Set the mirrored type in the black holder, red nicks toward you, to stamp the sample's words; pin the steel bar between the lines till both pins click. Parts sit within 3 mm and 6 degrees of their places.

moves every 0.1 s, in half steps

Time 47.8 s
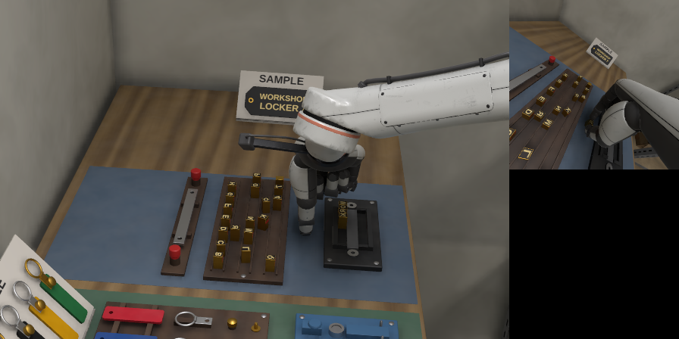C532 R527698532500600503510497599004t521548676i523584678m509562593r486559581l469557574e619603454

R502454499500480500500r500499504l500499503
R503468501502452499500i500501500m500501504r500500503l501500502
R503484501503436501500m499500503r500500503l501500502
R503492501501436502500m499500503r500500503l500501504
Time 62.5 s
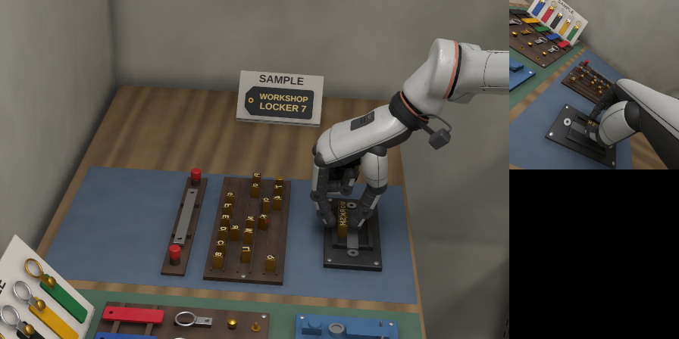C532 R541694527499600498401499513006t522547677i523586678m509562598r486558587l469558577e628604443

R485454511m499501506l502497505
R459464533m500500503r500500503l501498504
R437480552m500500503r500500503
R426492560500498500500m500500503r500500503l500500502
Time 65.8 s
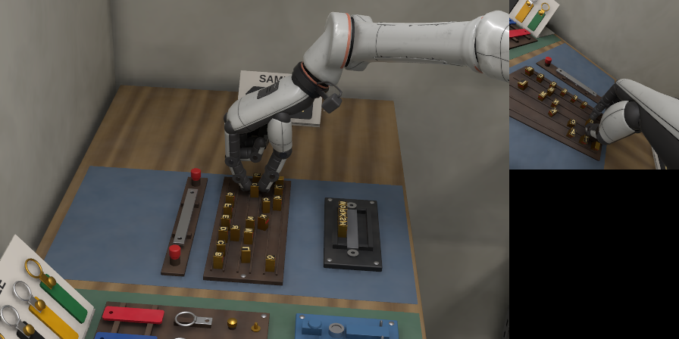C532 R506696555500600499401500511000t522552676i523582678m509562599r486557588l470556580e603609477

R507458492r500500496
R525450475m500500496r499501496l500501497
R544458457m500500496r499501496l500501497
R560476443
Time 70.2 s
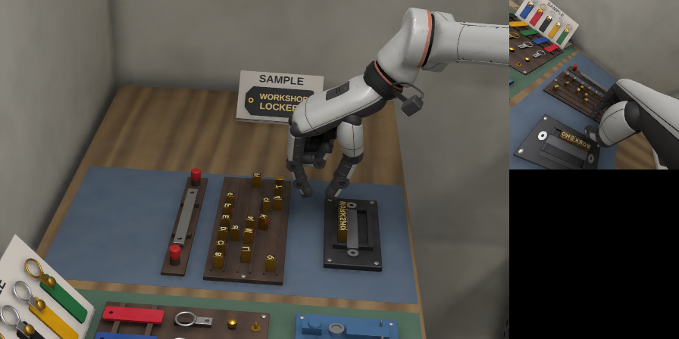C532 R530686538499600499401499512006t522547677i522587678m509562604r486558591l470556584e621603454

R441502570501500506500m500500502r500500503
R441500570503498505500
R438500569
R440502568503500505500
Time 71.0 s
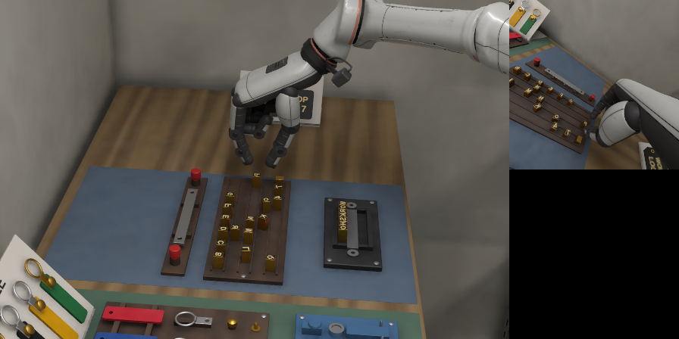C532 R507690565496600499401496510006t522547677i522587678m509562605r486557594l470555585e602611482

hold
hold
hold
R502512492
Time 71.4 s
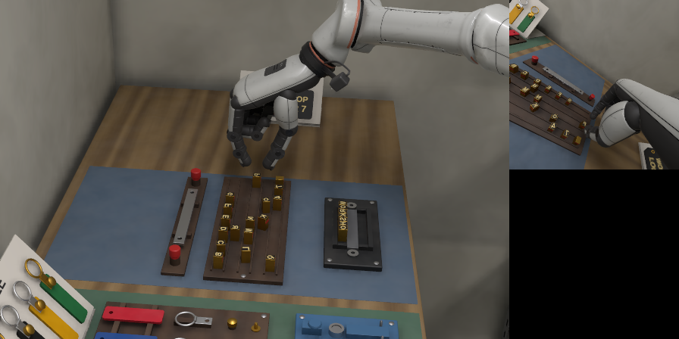C532 R506691566495600499401495511006t522547677i522587678m509562605r486557594l470555585e602611482

R501524486
R501524486
R501516490
R502512495
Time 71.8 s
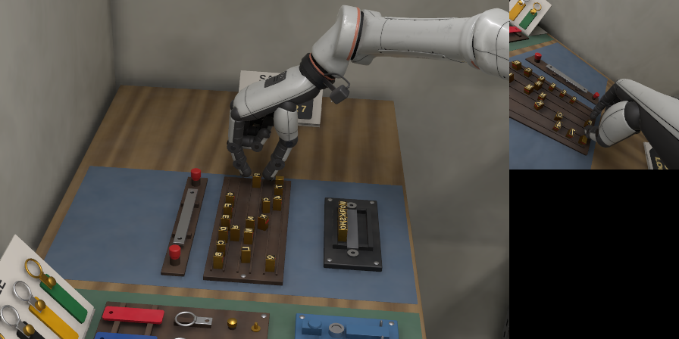C532 R507695564495600500401495511006t522547677i522587678m509562605r486557594l470555585e602611481

R501506497
R501502497
hold
Rt500505500i501495500
hold
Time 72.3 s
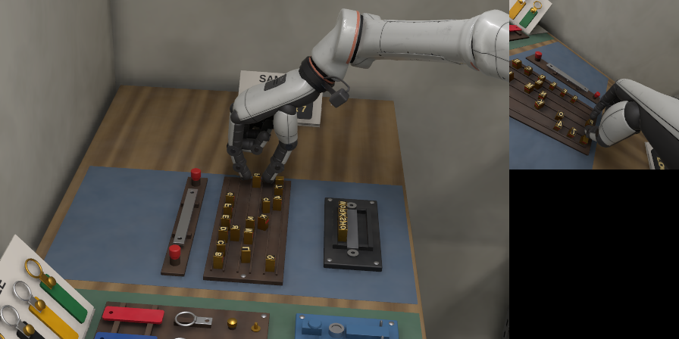C532 R506696564495600500401495511006t522547677i522587678m509562605r486557594l470555585e602611482

Ri500495500
Rt500501500i500499500
Rt500505498i500495498m500500499r500500499l500500499
Rt501510497i502491497m500499495r500500496l500500496
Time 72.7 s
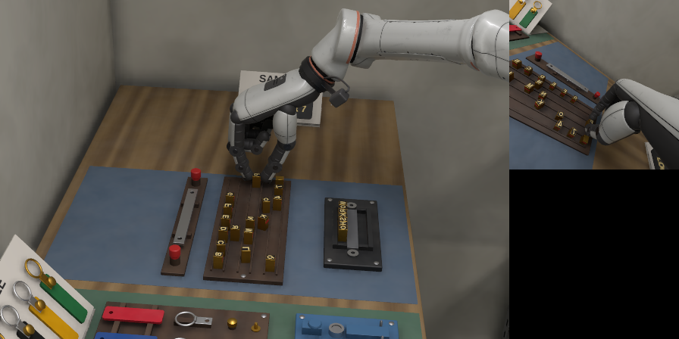C532 R506696564495600500401495511000t522550676i523582678m509562605r486557593l470556584e602611482

Rt501512496i502488496l501500496
Rm500500495r500500496l501501496
R501486497t501512496m500500495r500500496l501501496
R502462495r500500496
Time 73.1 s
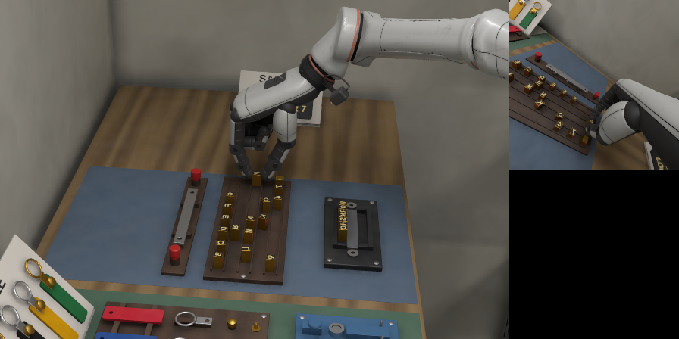C532 R506694564495600499401495511000t522552676i523582678m509562598r486557587l470556579e602611481

R515448478t501511497m500500496r500501496l500501497
R539454451m500500496r500501496l500501497
R555470430
R562486419m500500496r499501496l500501497
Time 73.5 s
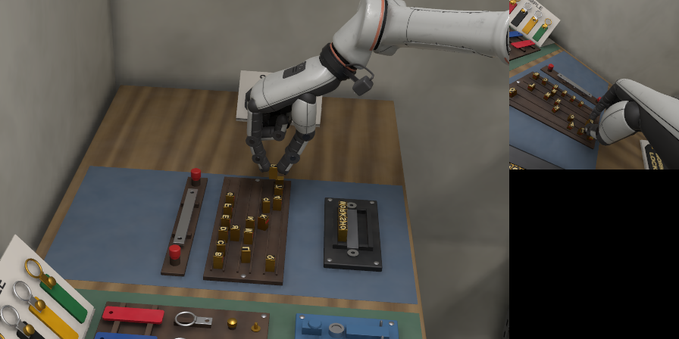C532 R513686555494600500401494511000t522551676i523581678m509562594r486558583l470558576e610606471

R564498414499500498500
R565502413m500501497r499501497l500501498
R567500412498498497500m500501497r500502498l500501498
R567500412
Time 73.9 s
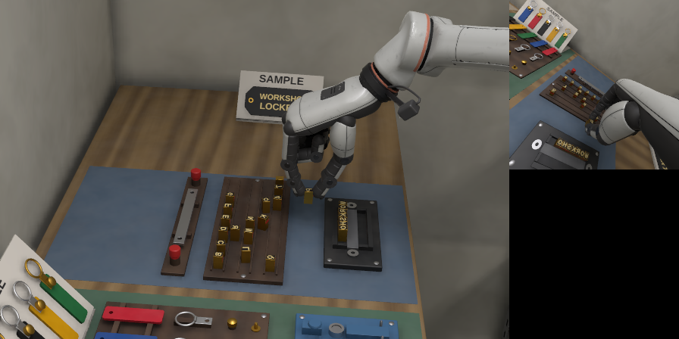C532 R529686533494600501401494511000t522551676i523581678m509563590r486560580l469559572e623603452

R563504416
R561510422498500497500
R548520443
R525534475
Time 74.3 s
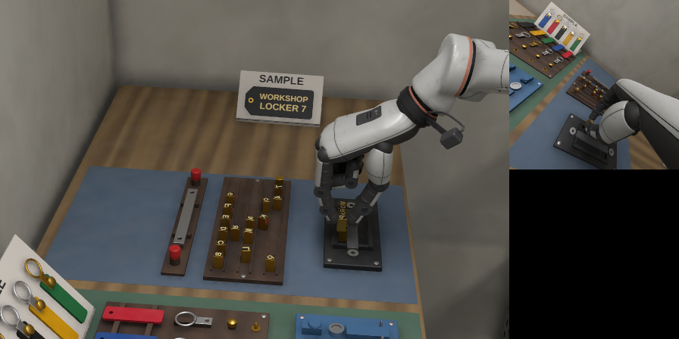C532 R540689519495600501401494511000t522551676i523581678m509563589r486560579l469559572e634605436

R507534496
R502518499
hold
R501498497499500498500
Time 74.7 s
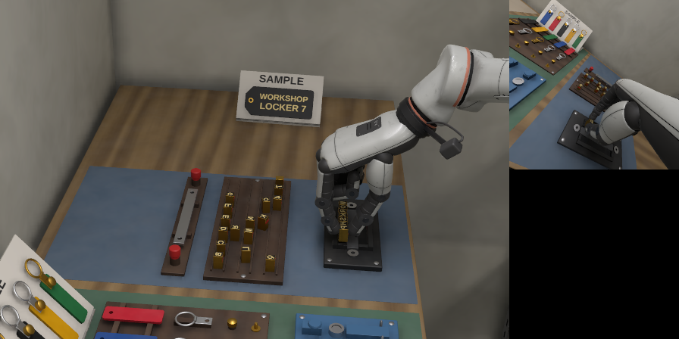C532 R540693520495600500401496511000t522551676i523581678m509563589r486560579l469559572e633605437

R501498497
hold
R502500499
R502502503500504500500
R500506504
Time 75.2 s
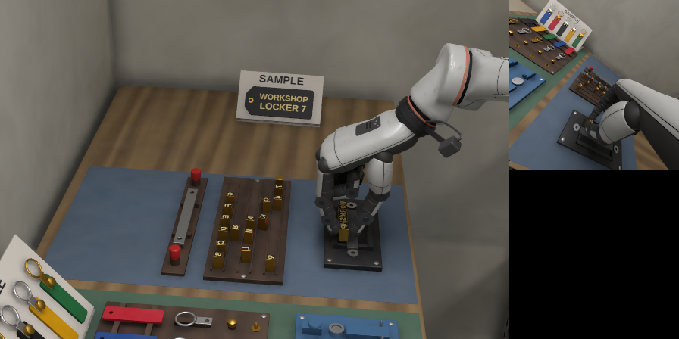C532 R541693520496600499401496512000t522551676i523581678m509563589r486560579l469559572e633605437

R501508502501502502500
R500508500
R499504498
R498506497
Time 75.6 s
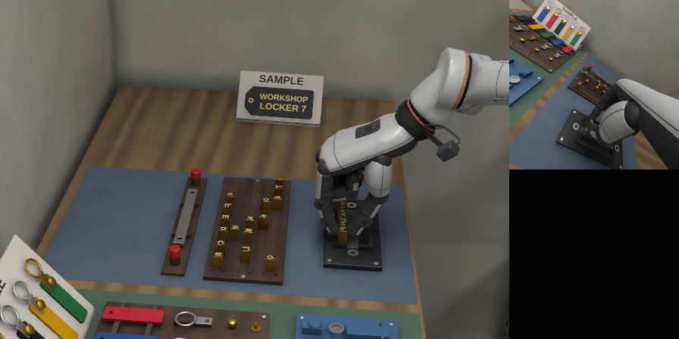C532 R540694521496600499401496513000t522551676i523581678m509563589r486560579l469559572e632605437

R501508497
R503510496
hold
R501500497
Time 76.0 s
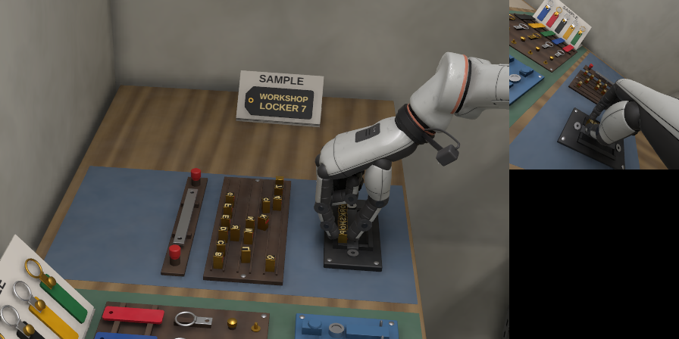C532 R540696521496600499401496513000t522551676i523581678m509563589r486560579l469559572e632605438

hold
hold
Rt501506498i501495498
Rt500501500i500499500
Rt500499500i500501500
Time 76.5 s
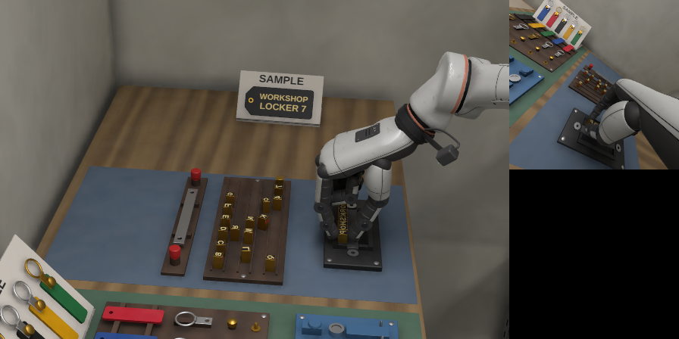C532 R540696521496600499401496513001t522551676i523582678m509563589r486560579l469559572e632605438

Rt500498500i500502500
Rt500498500i500502500
hold
hold
Rt500499500i499501500m500499503r500499502l500499502
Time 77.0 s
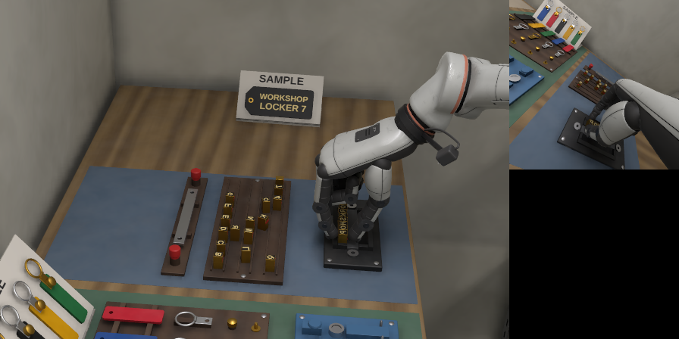C532 R540696521496600499401496513004t521548677i523584678m509563589r486560579l469559572e632605438

R501486497i499502500m500496505r500496504
R498460497t500499500m500499510r500498509l501497507
R476450490501496502500t500499500m500500507r500499506l501499504
R439464482501492506500m500500505r500500504l501498507
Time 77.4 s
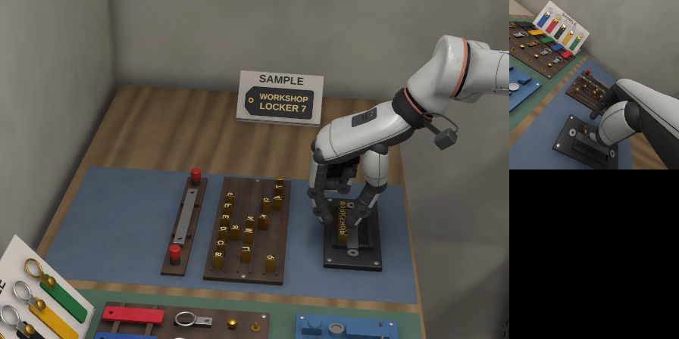C532 R536688520494600500401494511005t521547677i522586678m509561598r486558587l469557578e633605437

R412482474500488509500m500500503r500500503l501499506
R403494470500486512500m500500503
R402498468500486512500m500500503r500500503
R400500469501486513500m499500503r500500503l500500501
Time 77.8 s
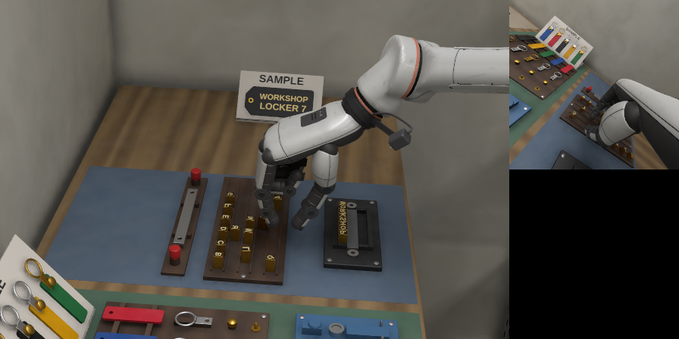C532 R514687514488599499401488500005t521547676i522586678m509560602r486557591l470556584e628604446

R415508475500488512500m499501503r500500503
R442522482499492510500
R468524488499496507500m500501502
R488512495
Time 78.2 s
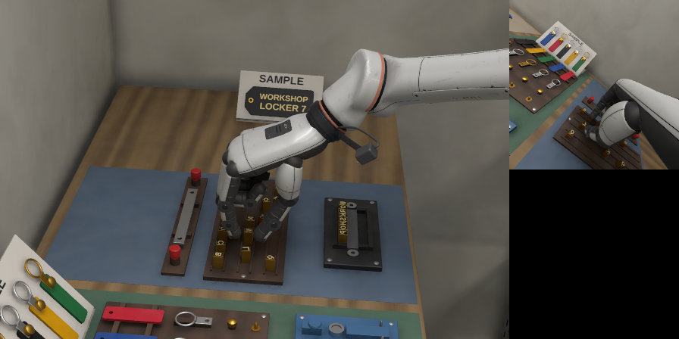C532 R503690511484599498401484495006t521547676i522586678m509561605r486557593l469556584e621603453

R498502497500500504500
hold
hold
R503512494
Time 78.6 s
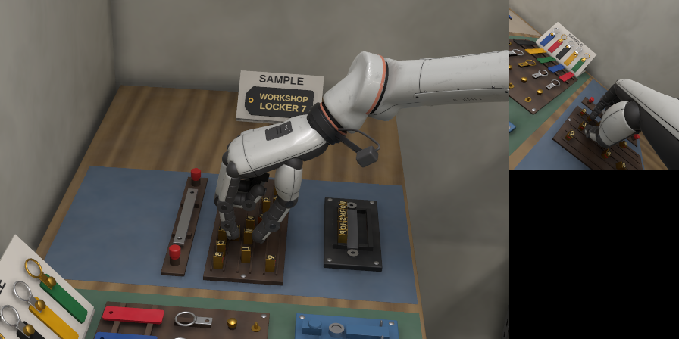C532 R502691511483598498402483495006t521547676i522586678m509562605r486557593l469556584e621603453

R504524486500502500500
R504524486
R502516492
R502512495
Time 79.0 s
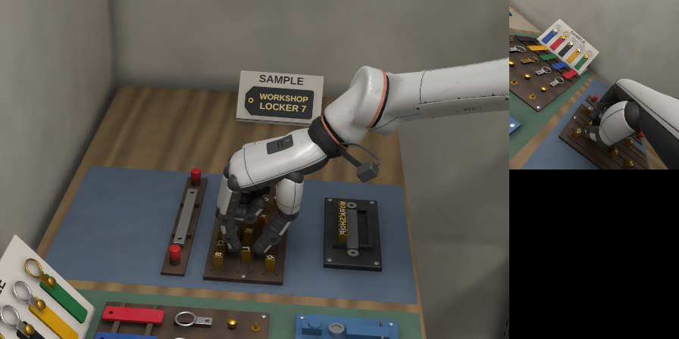C532 R503695509483598498402483496006t521547676i522586678m509562605r486557593l469556584e622603453

R500508496
hold
hold
Rt500502500i500498500
Rt500505500i500495500
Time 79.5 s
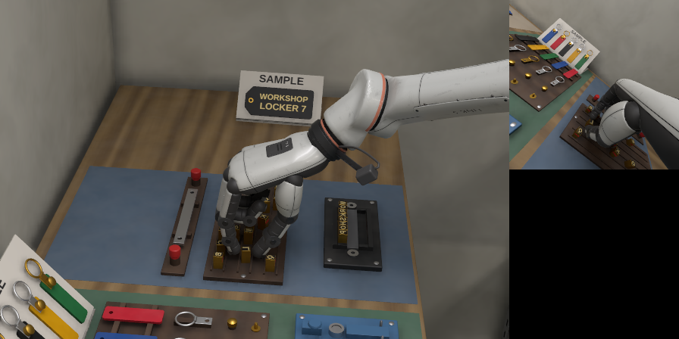C532 R503696509483598498402483496004t521548677i522585678m509562605r486557593l469556584e621603453

hold
Rt500504500i500495500
Rt500502499i500497499
Rt500506498i501493498m500500497r500500498l501500498
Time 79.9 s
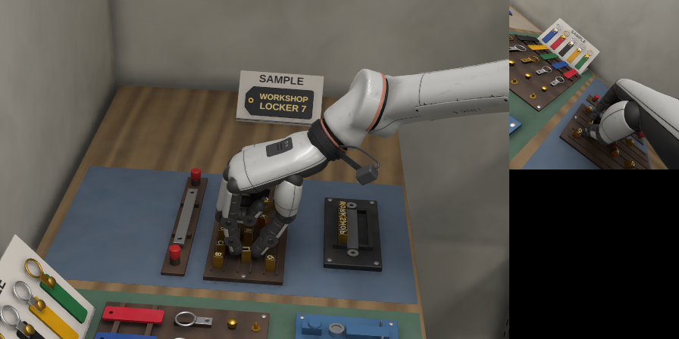C532 R503696509483598498402483496001t521550677i522582678m509562605r486557593l469556584e621603453

Rt501511496i502489496m500499495r500500496l501501496
Rt501512496i502489496m500500495r500500496
R501494497t501513496i502488496m500500495r500500496l501501496
R503474498m500500495r500500496l501501497
